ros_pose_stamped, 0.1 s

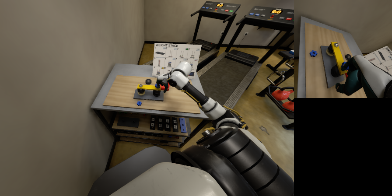R 449 -365 1024, 0 -1 -100, 98 18 0, 27, tips 15 15 124, 16 71 125, 7 44 74, -10 40 66, -21 39 59. Base. Head -28 49. Camera 62 -41 1506, 57 -31 -76, -47 -88 0
pose: {position: {x: 0.4491, y: -0.3649, z: 1.0237}, orientation: {x: 0.639, y: 0.769, z: -0.001, w: 0.003}}
gripper: {position: 0.0271}
thumb: {thumb_x: 0.0148, thumb_y: 0.0150, thumb_z: 0.1242}
index: {index_x: 0.0161, index_y: 0.0705, index_z: 0.1247}
middle: {middle_x: 0.0066, middle_y: 0.0438, middle_z: 0.0745}
ring: {ring_x: -0.0099, ring_y: 0.0402, ring_z: 0.0659}
little: {little_x: -0.0215, little_y: 0.0387, little_z: 0.0595}
base: {forward: 0.0000, left: 0.0000, turn_left: 0.000}
head: {pan: -0.494, tilt: 0.861}

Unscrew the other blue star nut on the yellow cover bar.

pose: {position: {x: 0.4537, y: -0.3793, z: 1.0238}, orientation: {x: 0.662, y: 0.750, z: 0.000, w: 0.003}}
gripper: {position: 0.0284}
thumb: {thumb_x: 0.0149, thumb_y: 0.0149, thumb_z: 0.1242}
index: {index_x: 0.0146, index_y: 0.0737, index_z: 0.1247}
middle: {middle_x: 0.0066, middle_y: 0.0438, middle_z: 0.0746}
ring: {ring_x: -0.0099, ring_y: 0.0401, ring_z: 0.0660}
little: {little_x: -0.0210, little_y: 0.0391, little_z: 0.0595}
base: {forward: 0.0001, left: 0.0001, turn_left: 0.000}
